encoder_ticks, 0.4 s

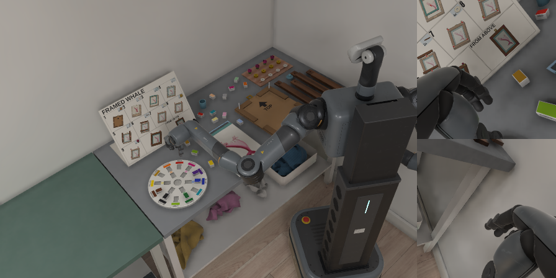R joints -43 21 -41 135 -43 -67 63, 291 -172 730, 1 1 -100, 92 -39 1, 96, tips 17 -13 122, 29 106 123, 6 107 125, -18 107 121. L joints -47 57 48 95 77 -56 -9, 257 746 861, -1 0 -100, -91 -42 1, 41, tips 17 -18 123, 26 -76 124, 6 -76 124, -13 -40 66. Torso joints 600. Base. Camera -1047 619 2252, 69 -1 -72, -12 -99 -10
1555,2290,1576,3580,1564,1281,2761,96,17,-13,122,29,106,123,6,107,125,-18,107,121,1515,2691,2596,3126,2922,1411,1945,41,17,-18,123,26,-76,124,6,-76,124,-13,-40,66,600,0,0,2048

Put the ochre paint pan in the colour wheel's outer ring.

1554,2290,1576,3579,1563,1282,2762,96,17,-13,122,29,106,124,6,107,125,-18,107,121,1567,2737,2490,3177,2822,1448,2116,41,17,-18,123,26,-77,124,6,-75,124,-13,-40,66,600,0,0,2048
